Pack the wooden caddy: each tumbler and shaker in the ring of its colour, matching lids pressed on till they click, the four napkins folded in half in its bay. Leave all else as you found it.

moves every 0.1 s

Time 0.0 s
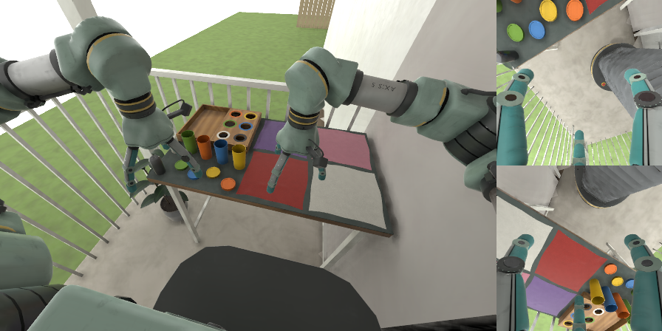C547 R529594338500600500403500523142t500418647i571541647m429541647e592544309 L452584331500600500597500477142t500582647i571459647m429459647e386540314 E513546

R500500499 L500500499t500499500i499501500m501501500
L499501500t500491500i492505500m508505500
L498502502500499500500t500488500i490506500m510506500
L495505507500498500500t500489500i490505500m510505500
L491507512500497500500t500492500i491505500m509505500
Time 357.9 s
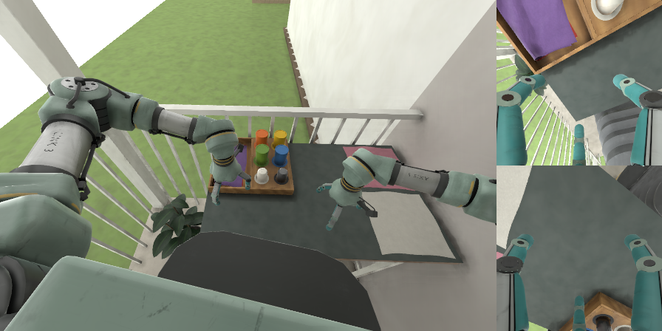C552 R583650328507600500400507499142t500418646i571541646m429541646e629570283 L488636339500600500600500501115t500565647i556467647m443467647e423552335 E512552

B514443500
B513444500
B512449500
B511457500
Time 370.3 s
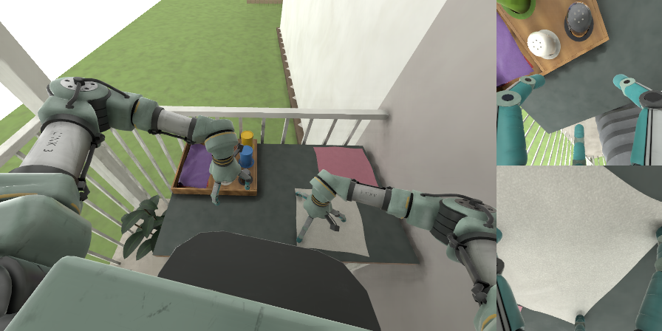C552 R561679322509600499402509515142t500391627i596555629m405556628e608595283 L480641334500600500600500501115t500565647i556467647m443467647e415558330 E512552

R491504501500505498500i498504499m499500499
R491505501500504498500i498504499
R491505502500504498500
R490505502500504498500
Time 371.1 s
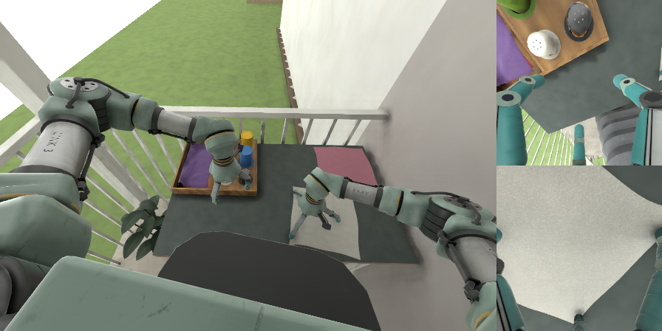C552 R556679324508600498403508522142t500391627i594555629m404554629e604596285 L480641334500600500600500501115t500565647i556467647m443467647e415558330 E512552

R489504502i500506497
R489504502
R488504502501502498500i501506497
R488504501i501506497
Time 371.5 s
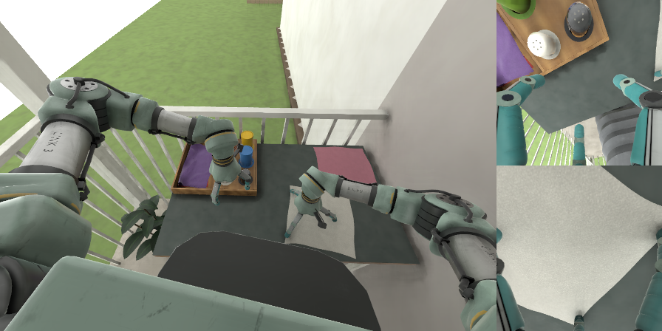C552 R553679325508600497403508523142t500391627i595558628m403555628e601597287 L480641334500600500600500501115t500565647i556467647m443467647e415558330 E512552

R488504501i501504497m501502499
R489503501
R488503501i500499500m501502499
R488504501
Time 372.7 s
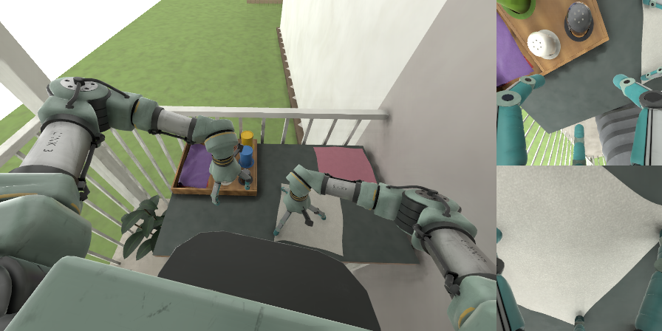C552 R543679327508600498403508524142t500391627i597557627m403556627e594599291 L480641334500600500600500501115t500565647i556467647m443467647e415558330 E512552

R489504501m502501500
R488504501m502500501
R488504501i497502501
R488505501
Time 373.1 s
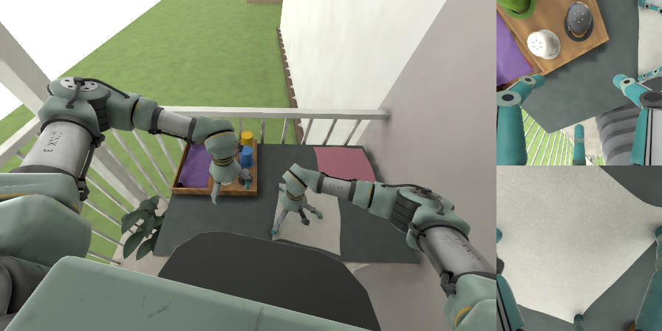C552 R540679328508600498403508524142t500391627i596553629m404554629e592599292 L480641334500600500600500501115t500565647i556467647m443467647e415558330 E512552

R488505501
R488504501i498505499m502503500
R487504501
R487504501m502504500
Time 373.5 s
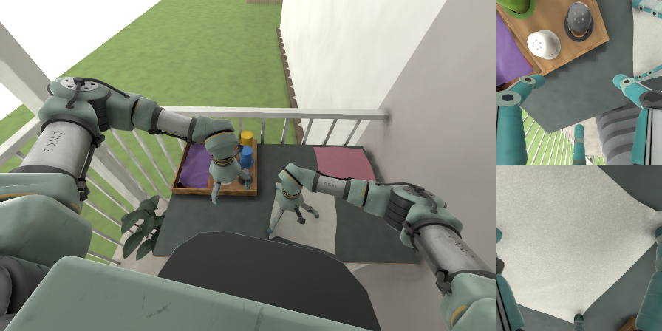C552 R537679328508600498403508524142t500391627i595554629m404554629e589599293 L480641334500600500600500501115t500565647i556467647m443467647e415558330 E512552

R488504500i499505499m502504499
R488504501500500497500i499506498
R488504501
R489504500
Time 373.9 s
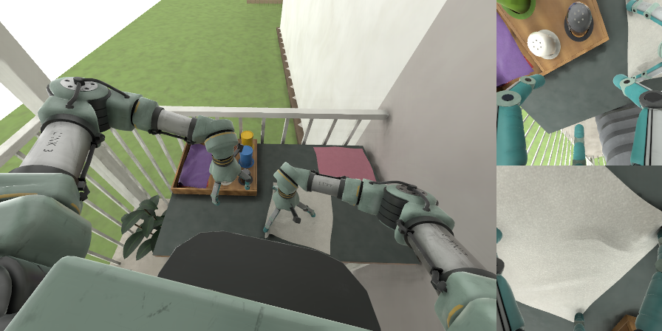C552 R534679329508600499403508524142t500391627i596556628m406554630e586599295 L480641334500600500600500501115t500565647i556467647m443467647e415558330 E512552

R489505500m500504498
R490505499i499502500m498504497
R491505499
R493505499m498505497
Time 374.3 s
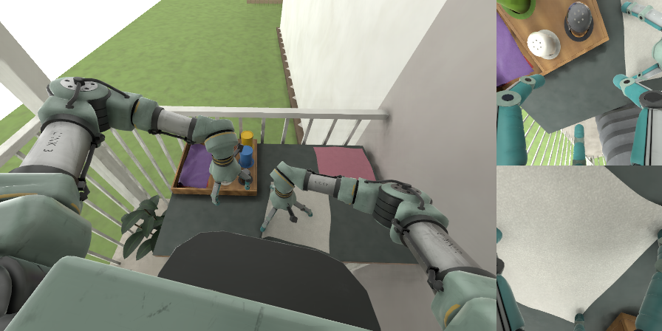C552 R531679330508600498403508524142t500391627i595557628m406555629e584600296 L480641334500600500600500501115t500565647i556467647m443467647e415558330 E512552

R495504499i499501500m499504497
Rm499503498
Ri499501500
Ri499501500m499502498
Rm499501499
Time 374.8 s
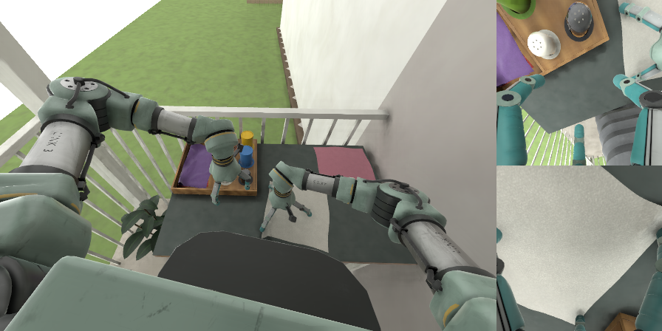C552 R531679330508600498403509524142t500391627i595556629m404557628e583600296 L480641334500600500600500501115t500565647i556467647m443467647e415558330 E512552

hold
Rm499501499
R498501499m500500499 L502500500
R499496499 L504501501
R500488499i501501499m500499500 L508501503500501500500
R502480499 L512501505
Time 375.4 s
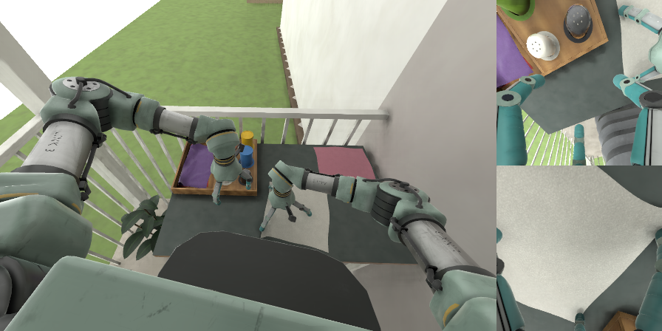C552 R530677329509600498403510524142t500391627i594556629m407555630e583599296 L482641335500600500600500501115t500565647i556467647m443467647e416558330 E512552

R509478501500496499500i502499499 L518501507500502500500
R517480503500492500500m498500499 L523502509500503500500
R527486505499487501500 L528502512500503500500
R534490508499484501500 L531502514500503500500
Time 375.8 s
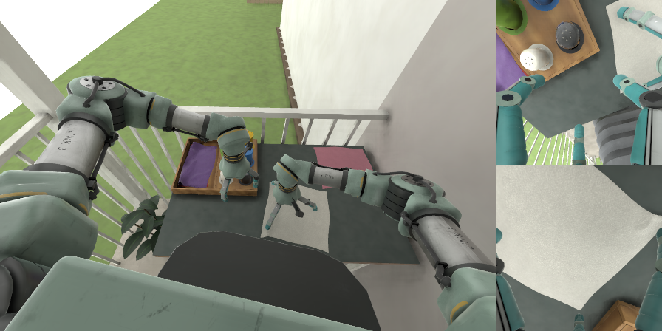C552 R535670331510600499402510516142t500391627i596555628m404555628e588593297 L489642338500600500600500498115t500565647i556467647m443467647e423559332 E512552

R538493509499482501500 L533502515501504500500
R539494509499481501500 L533503515501504500500
R539495509499481502500 L534503515500504500500
R539495509499481502500 L534503515500504500500
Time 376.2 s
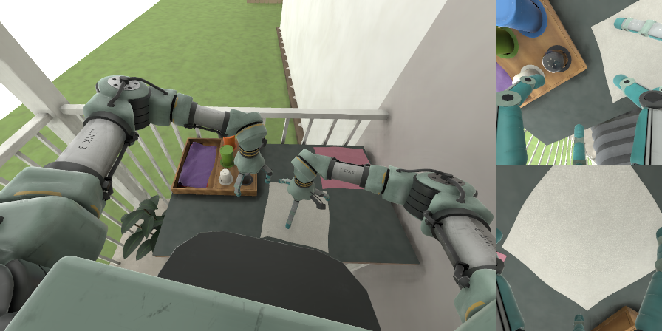C552 R548668334508600499401508494142t500391627i596555629m404555628e597588295 L500643344500600500600500494115t500565647i556467647m443467647e435560335 E512552

R539494509499481501500 L534503515500504500500
R539494509499481501500 L533503515501504499500
R539494509499481501500 L532506515500504499500
R538494509499481501500 L531509515500505500500
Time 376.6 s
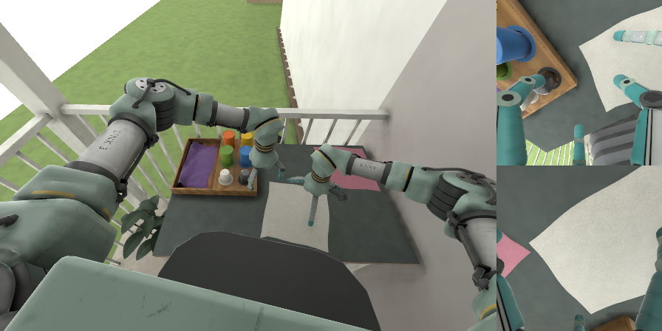C552 R562666338507600500405506471142t500391627i596555629m404555628e605584291 L512644349500600500599500489115t500565647i556467647m443467647e447561335 E512552

R532495509499481501500 L529515515
R527497509500481501500 L526519515501504501500
R523499510499481501500 L521525514501504501500
R522500513499481500500 L517528513501504502500
